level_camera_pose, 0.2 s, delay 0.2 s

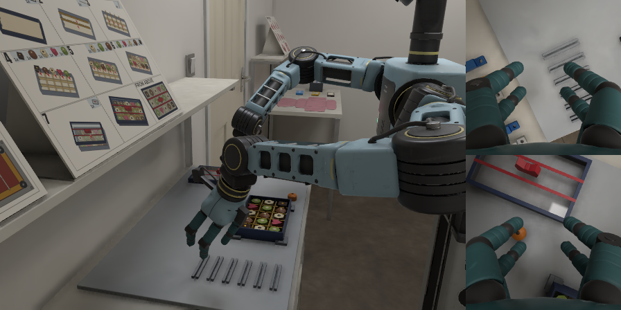R 19 454 1206, -10 84 53, 98 0 18, 48, tips 19 -32 131, 19 32 131, -19 32 131, -19 -32 131. L -45 421 717, -33 91 27, 62 -1 79, 48, tips 19 32 131, 19 -32 131, -19 -32 131, -19 32 131. Base. Camera 1364, 0 32 95, 100 -1 0
R505613551490584553598500518048t500500500i500500500m500500500r500500500 L489605429467591527562499579048t500500500i500500500m500500500r500500500 B500500500

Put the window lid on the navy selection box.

R500613561473584547586499551047m500501500 L489605429467591526562499579048i500499500m500500499r500500499
